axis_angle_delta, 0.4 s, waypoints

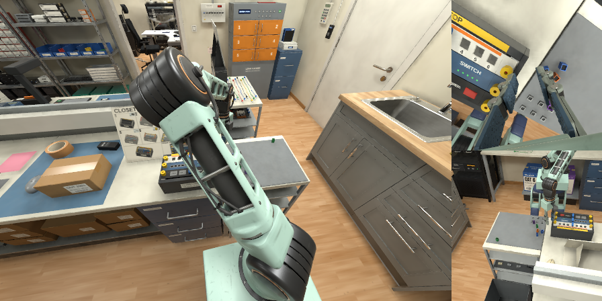R 525 33 143, -1 5 -100, 68 -73 -5, 36. Base. Camera -2 118 675, 68 -14 -72, -21 -98 0

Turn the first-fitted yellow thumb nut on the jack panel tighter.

position: -0.1 0.0 0.4; rotation: -0.81 -0.41 0.43 1.1; gripper: 3.4
base: 0.0 0.0 0.0
